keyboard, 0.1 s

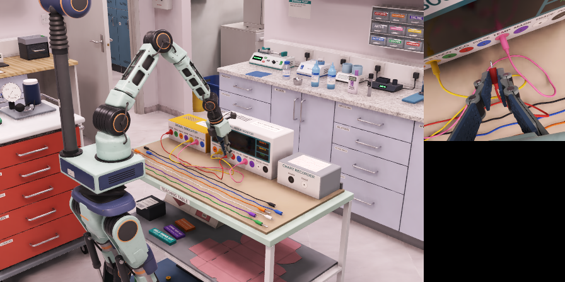R 66 925 2215, 27 94 22, 63 0 -78, 13. Base. Camera 1036, 0 36 93, 100 0 0

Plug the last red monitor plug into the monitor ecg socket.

> a1 f9 w15 x13
